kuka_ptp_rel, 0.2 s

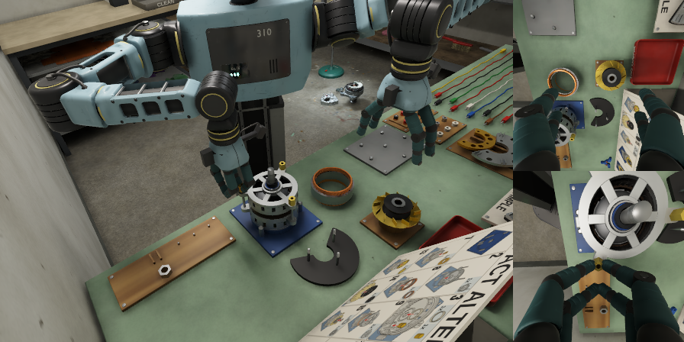R joints 89 36 -87 116 -90 92 -128, 393 -82 125, 0 0 -100, 88 47 0, 6, tips 19 -11 130, 19 11 130, -19 5 128, -19 -4 128. L joints 128 59 -114 113 -70 91 80, 423 240 221, 0 0 -100, 87 49 0, 110, tips 19 63 131, 19 -63 131, -19 -63 131, -19 63 132. Torso joints 697. Base. Camera 917 -51 611, -76 3 -65, 11 99 -9

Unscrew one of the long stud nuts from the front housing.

R: PTP_REL {A1 0.28, A2 -1.24, A3 -0.34, A4 -1.68, A5 0.09, A6 -0.20, A7 -22.76}
R: GRIP(0.0)
R: SET_index({index_x 0.0, index_y -1.0, index_z -0.5})
L: GRIP(109.8)
